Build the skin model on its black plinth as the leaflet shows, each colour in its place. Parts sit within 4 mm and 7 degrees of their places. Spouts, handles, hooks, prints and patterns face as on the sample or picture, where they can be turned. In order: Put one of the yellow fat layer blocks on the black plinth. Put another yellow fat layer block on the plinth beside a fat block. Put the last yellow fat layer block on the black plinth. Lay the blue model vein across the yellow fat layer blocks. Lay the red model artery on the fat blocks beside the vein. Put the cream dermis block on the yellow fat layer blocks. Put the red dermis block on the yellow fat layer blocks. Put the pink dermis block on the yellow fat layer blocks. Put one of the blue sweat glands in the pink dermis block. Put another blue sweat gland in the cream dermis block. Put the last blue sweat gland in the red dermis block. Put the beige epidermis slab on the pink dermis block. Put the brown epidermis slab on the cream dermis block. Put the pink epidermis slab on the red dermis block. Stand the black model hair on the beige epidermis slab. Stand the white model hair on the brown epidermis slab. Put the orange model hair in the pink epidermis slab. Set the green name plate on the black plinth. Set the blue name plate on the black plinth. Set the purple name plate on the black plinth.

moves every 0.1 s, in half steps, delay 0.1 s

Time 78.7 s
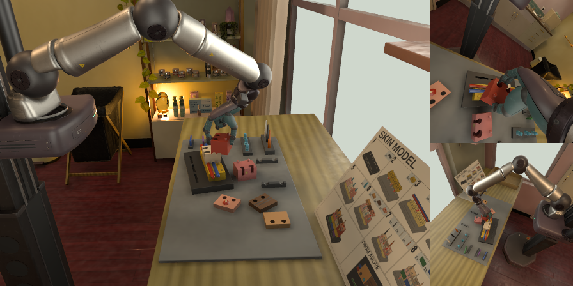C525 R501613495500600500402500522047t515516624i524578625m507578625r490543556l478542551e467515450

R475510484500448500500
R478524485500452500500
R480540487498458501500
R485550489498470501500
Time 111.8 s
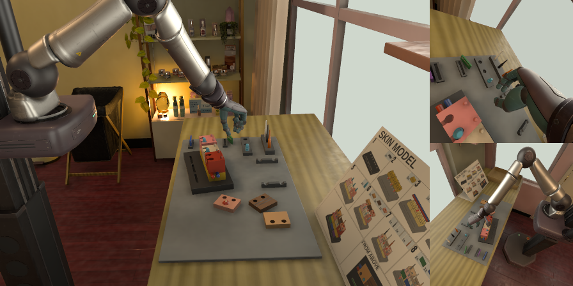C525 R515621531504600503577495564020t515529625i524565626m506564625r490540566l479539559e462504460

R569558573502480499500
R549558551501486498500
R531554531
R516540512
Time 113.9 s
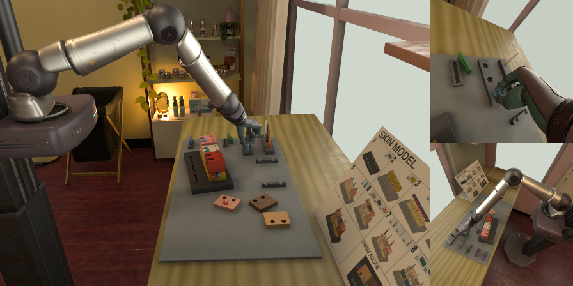C525 R526640542504600504569495572005t515536625i524555625m507557626r490540566l479539559e468522475

Rt501509497i499498499m500497498r500500498l500500499
Rt502515495i498496497m499494497r500500497l501500497
R498494499t501512496
R498488499r500500497l501501497
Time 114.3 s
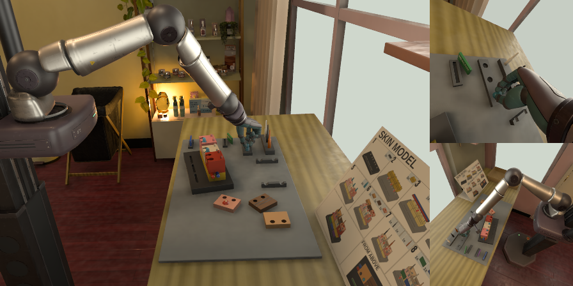C525 R526640542504600504569495572003t515539624i523555625m506557625r490540564l479539557e468522475

R498478499i499494498r500500497
R497466497l500500498
R494452491r500500497l500500498
R487440481500496500500
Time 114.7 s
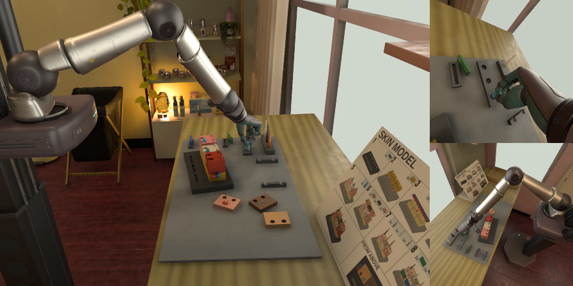C525 R526636542504600504569495572002t515539624i524555625m506557625r490540561l479540554e467518476

R478428462500492500500r500500497l500501498e475430476
R466418443500488500500e473420453
R453414421500482500500e467412428
R442414404500478500500t501511496m500494497r499501498l500501499e459410416
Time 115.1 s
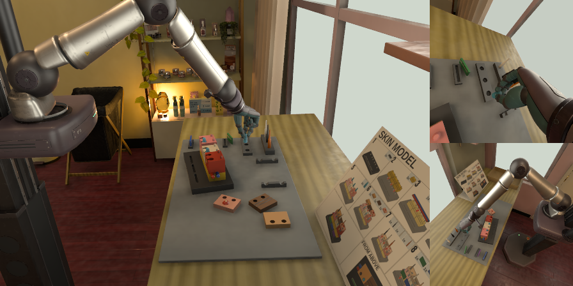C525 R522624535504600504565495576002t515539624i524555625m506557625r491540558l479541552e463506469

R435422393501476502500t501512496i499493498m500493497e455416408
R431434388501474502500l500501499e452426411
R429452388501474502500r500502499e456442412
R429470386500474500500e459456414
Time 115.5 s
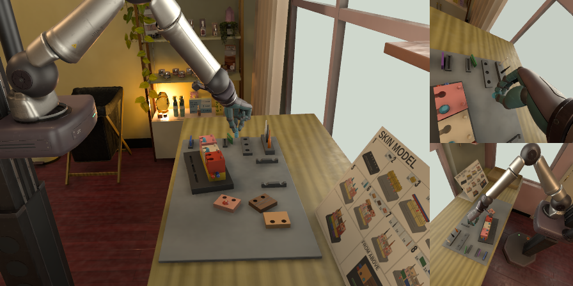C525 R512613518503600504555495584002t515539624i524554625m506557625r490541556l478542551e456494454

R429484388500474500500
R431494388500474500500
R434498391501474502500
R438500396501476502500
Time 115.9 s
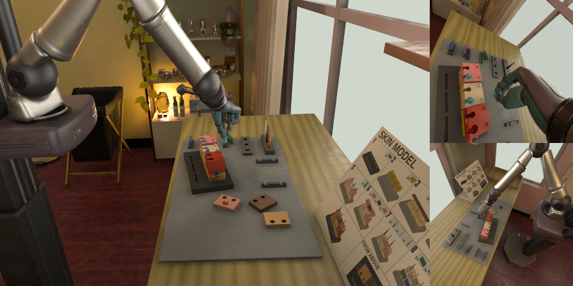C525 R502611503503600505544495590002t515539624i524554625m506557625r490543556l478542551e451490443

R446502411501480502500
R457504431501484502500
R469512454
R480520472500494500500
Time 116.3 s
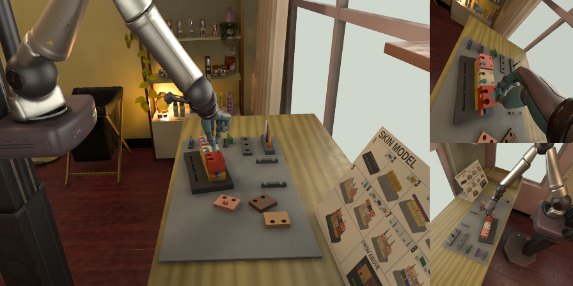C525 R494612488502600505533494594002t515539624i524554625m506557625r490543556l478542551e446488433

R490522486
R496518493
hold
hold
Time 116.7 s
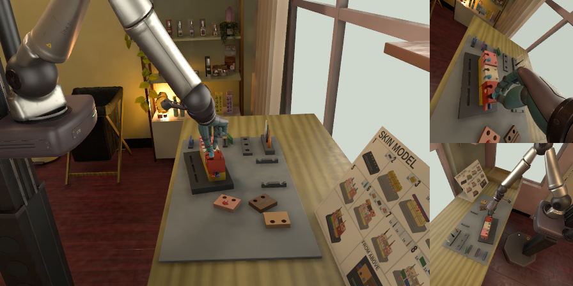C525 R493615487502600505532494594002t515539624i524554625m506557625r490543556l478542551e447491430

R498500501
R498500501
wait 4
R496500499
R494502502499498498500
R494506502
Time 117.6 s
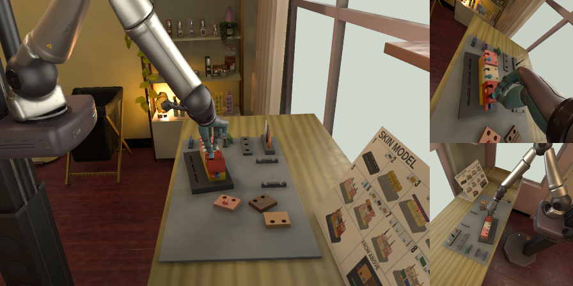C525 R493615487502600505532494595002t515539624i524554625m506557625r490543556l478542551e447491430

R496510501e506510498
R496512499e508512498
R498514499e510512497
R498514499e509514496
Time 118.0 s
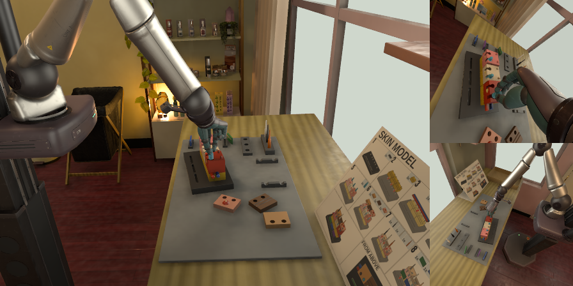C525 R493617487503600505531494595002t515539624i524554625m506557625r490543556l478542551e448492429

R498514499e509514494
R498514499e509514494
R498514501e509514494
R498514501e509514494
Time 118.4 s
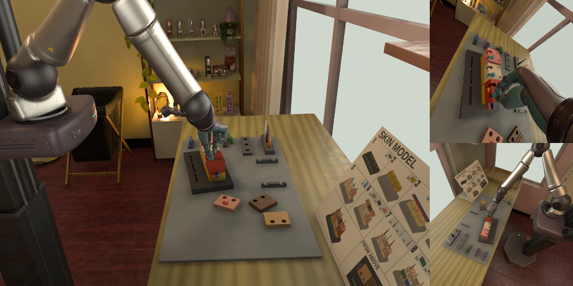C525 R492619487503600505531495595002t515539624i524554625m506557625r490543556l478542551e449494429

R498514501t500512496i498494497e509514494
R498514499e509514494
R498512499e509514494
R498510499e507510496
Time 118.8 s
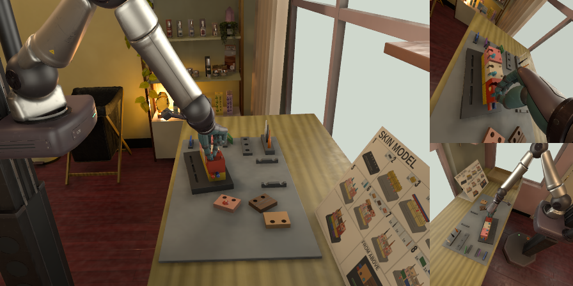C525 R492622487503600505531494595002t514539624i524554625m506557625r490543556l478542551e451497427

Re503506497
R498498501
hold
hold
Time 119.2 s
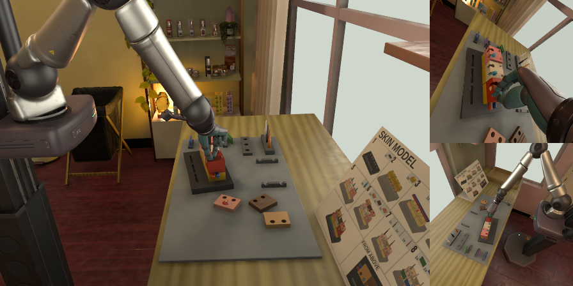C525 R492622487503600505531495595002t514539624i524554625m506557625r490543556l478542551e451497427

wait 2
R498500499
Rt501508498i499496499m500495498
R498498499t500502500i500499500m500499500
R498496499t500498500i500501500m500501500
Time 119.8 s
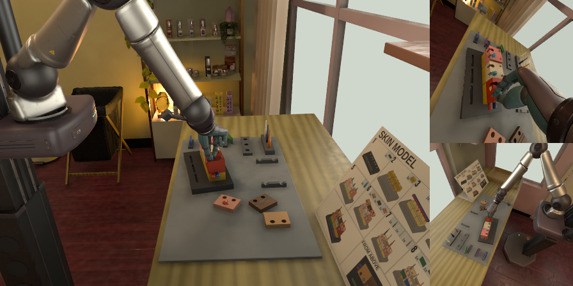C525 R492622487503600505531494595002t514539624i524554625m506557625r490543556l478542551e451497427

R498496501t500496500i500503500m500503500
Rt500493500i501507500m500506500r500500501l500500501
R499494502t500489500i501512500m500511500r500500503l501498503
R499492502t501492500i499510500m500507500r500499503l500499503
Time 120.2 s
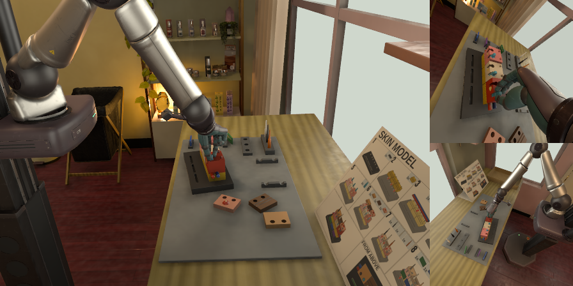C525 R492622487503600505531494595012t514533624i525559625m506562626r490543557l478542552e451496427

R499486502i499506500m500503500r500498506l500498505
R499480498r500499504
R504470493r500500504l500500503
R512466484499498498500r500500502l501500502
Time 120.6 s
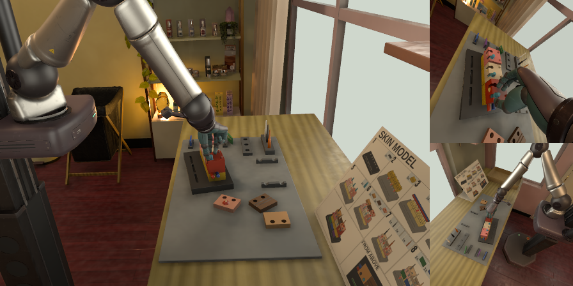C525 R493620487503600505531494595025t515527624i524567625m506567626r490541562l478539556e450495428

R527472468499494496500r500500502
R545482449497490495500t500491500i500508500m500508500r500500502
R562490428497486495500t500481500i500519500m500519500r500500502l500500501
R575496414496482493500r500499501
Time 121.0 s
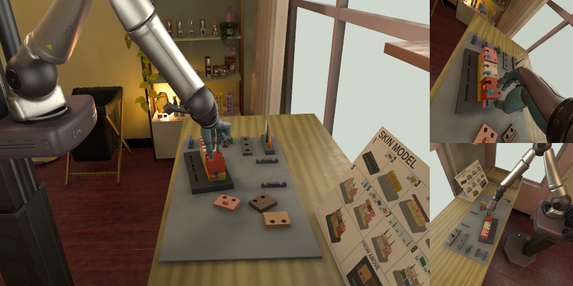C525 R496616483504600504529495596028t515525624i524569625m506569626r490541565l479539558e448492430

R580498405496482493500r500499501
R583502400494480491500e525536493
R585510399494480491500e532548489
R585524399494480491500e538562486
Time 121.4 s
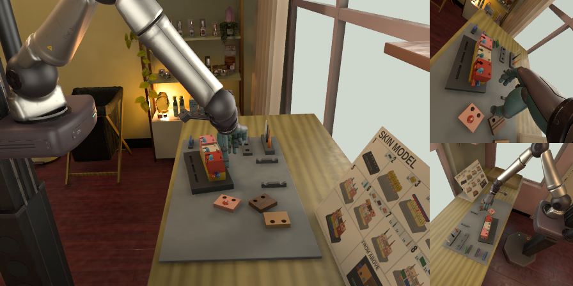C525 R511616467508600503518496598063t515508624i524586625m506586626r490540566l478539559e452497429

R587540399496480491500e544582478
R585554399496482491500
R584562402496482491500
R577568407496482491500
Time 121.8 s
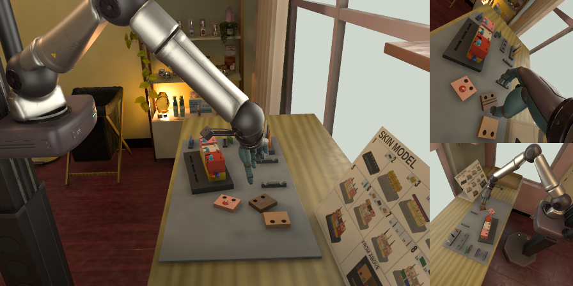C525 R525622452512599501507498600063t515508624i524586625m506586626r490540566l478539559e459511425

R566570421497484490500
R550568437498488492500
R533560458
R519550477
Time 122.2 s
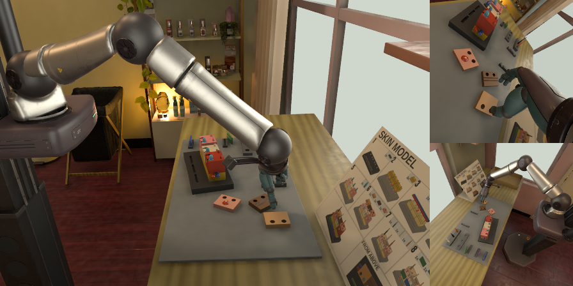C525 R536633440516599501499499600063t515508624i524586625m506586626r490540566l478539559e464528422

R508536490499498498500
R501524498
hold
hold
